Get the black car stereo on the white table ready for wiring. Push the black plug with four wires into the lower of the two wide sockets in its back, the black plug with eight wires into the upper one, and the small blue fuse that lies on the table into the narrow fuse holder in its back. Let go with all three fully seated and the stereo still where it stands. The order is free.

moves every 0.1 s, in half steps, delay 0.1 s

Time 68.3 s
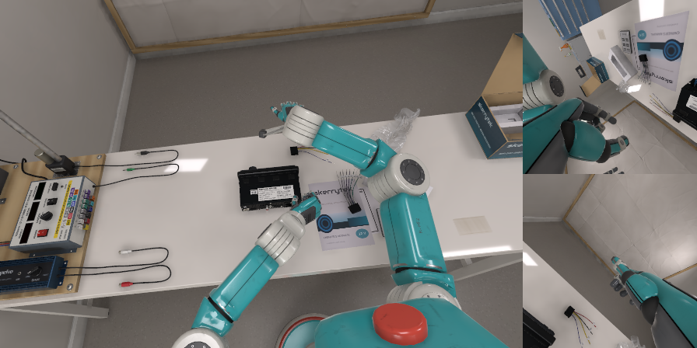C561 R505638356489598516498483599000t541565552i515555571m503560576r491559574l478555565e555624309 L512647313484552584401490488010t509483582i510455583m504471549r494473544l486475540e470624239

Rr500495497l501495497
Rt500499501l500498498
R501502494e493508500 L501502494e501510502
R499510496e491522502 L501510494e500528503
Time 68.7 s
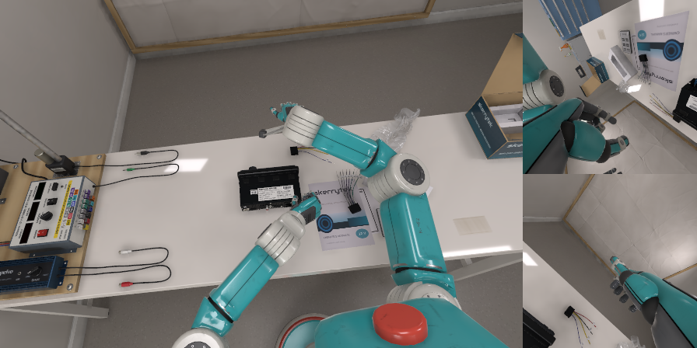C561 R505638356489598516498483599000t542563553i515553569m503555573r491552570l479545560e555624309 L512647313484552584401490488010t509483582i510455583m504471549r494473544l486475540e470624239

R500522497e487538502 L501522494e501548504
R500534497e488552504 L502534496e499562506
R502544496e488562504 L502546496e499572506
R501554494e490566503 L501554494e499578506
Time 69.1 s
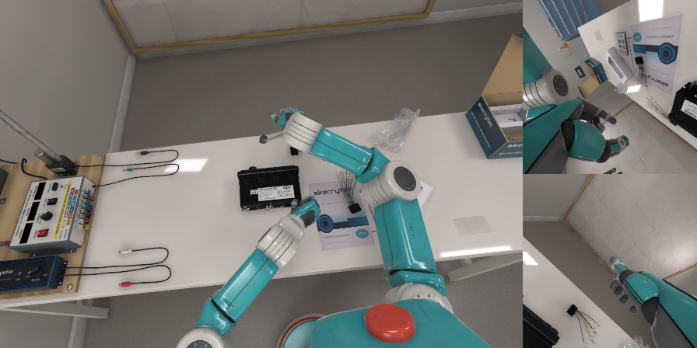C561 R505644356489598516498483599000t542563553i515553569m503555573r491552570l479545560e554632310 L512653313484552584401490488010t509483582i510455583m504471549r494473544l486475540e470632239

R499554496e492564503 L501554494e501576504
R499548496e491556502 L501548494e501566504
R502540496e491550502 L502540496e501556504
R502538496e491548502 L502538496e502554506
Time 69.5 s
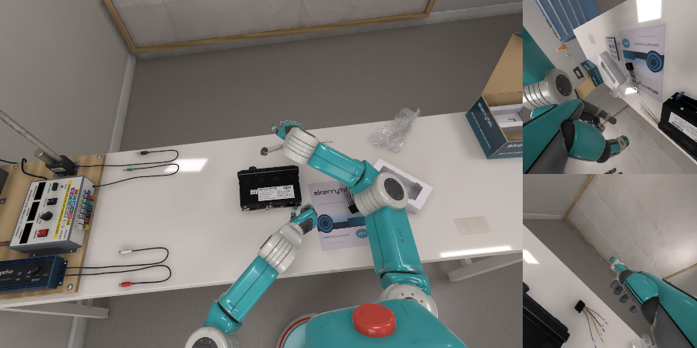C561 R504656356489598516498483599000t542563553i515553569m503555573r491552570l479545560e553645310 L512664313484552584401490488010t509483582i510455583m504471549r494473544l486475540e470648240

R502538496e490548503 L502538496e501554504
R502538496e490550503 L501540494e501554504
R501538494e490548503 L499538496e501554504
R499540496e490548503 L502538496e502554506
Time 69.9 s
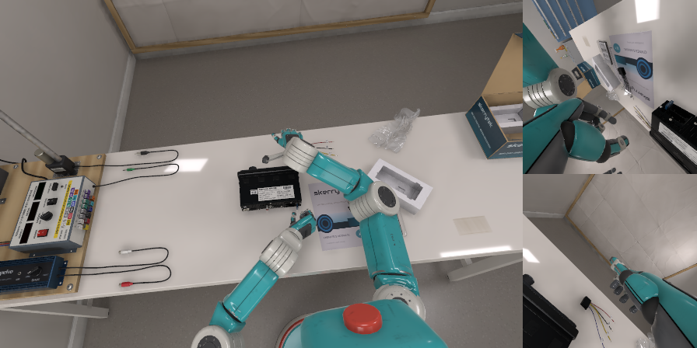C561 R505664356489598516498483599000t542563553i515553569m503555573r491552570l479545560e553655311 L512673313484552584401490488010t509483582i510455583m504471549r494473544l486475540e469659240

R500540497500500500500e490550503 L502540496e502556506
R502542496e490552503 L502542496e502558506
R501542494e490554503 L499544496e502560506
R501544494e490556503 L499544496e504562505
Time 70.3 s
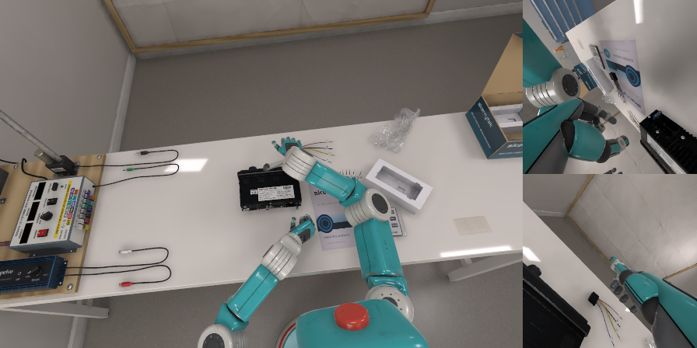C561 R505673356489598516498484599000t542563553i515553569m503555573r491552570l479545560e552666311 L512682313484552584401490488010t509483582i510455583m504471549r494473544l486475540e470671241

R502540496e490552503 L502540496e504558505
R500536497e490550503 L502536496e505554506
R502532496e485550503 L502534496e505554506
R502526496e482546503 L502526496e506552508
